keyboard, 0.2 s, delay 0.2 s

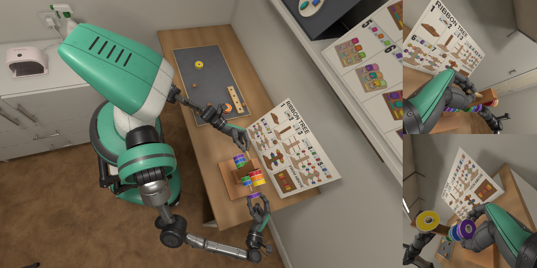R 351 856 106, -34 -7 94, 92 19 35, 46, tips 15 15 124, 24 76 125, 6 77 125, -10 43 56, -22 42 51. L 285 750 295, 30 6 -95, -93 -21 -30, 0, tips 17 -41 123, 24 -54 125, 5 -55 124, -10 -43 56, -22 -42 51. Base. Camera 1783, 12 90 43, 99 -13 0

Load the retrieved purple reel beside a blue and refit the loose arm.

R> a1 r1 w5 x15
